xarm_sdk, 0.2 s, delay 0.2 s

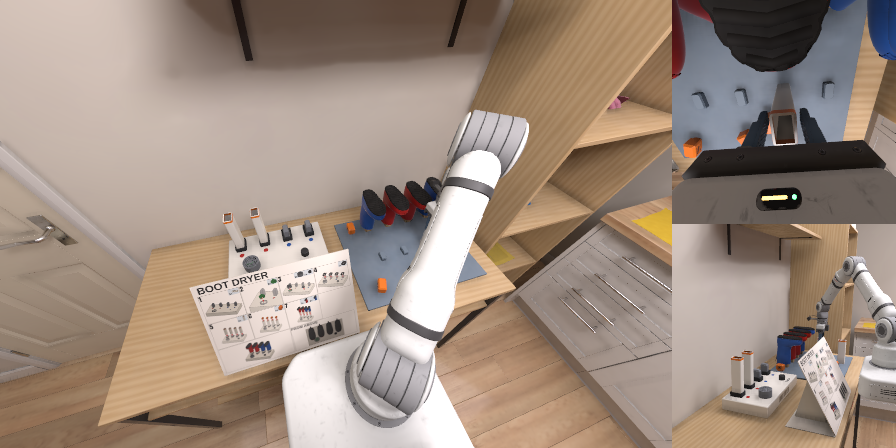R 462 -414 135, 0 0 -100, 0 -100 0, 45. Base. Head -17 47. Camera 0 127 792, 65 -20 -73, -29 -96 0
arm.set_servo_cartesian([461.6, -414.4, 134.9, -179.9, 0.0, 0.1])
arm.set_gripper_position(344)
base.move(0.0, 0.0, 0.0)
head.move(-17.0, 47.1)

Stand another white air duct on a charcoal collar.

arm.set_servo_cartesian([461.7, -414.5, 135.1, -179.9, 0.0, 0.1])
arm.set_gripper_position(199)
base.move(0.2, 0.0, 0.0)
